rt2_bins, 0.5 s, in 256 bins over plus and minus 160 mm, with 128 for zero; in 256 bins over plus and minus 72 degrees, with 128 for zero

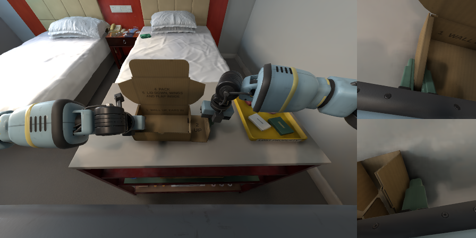R 513 -132 837, 0 11 -99, -4 -99 -11, 0. L 511 173 849, 57 -2 -82, -1 -100 2, 9. Base. Head 0 52. Camera 200 0 1273, 62 0 -78, 0 -100 0

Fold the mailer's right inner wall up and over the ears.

0 128 138 147 128 128 128 254 128 128 121 132 128 128 240 128 128 128 128 128
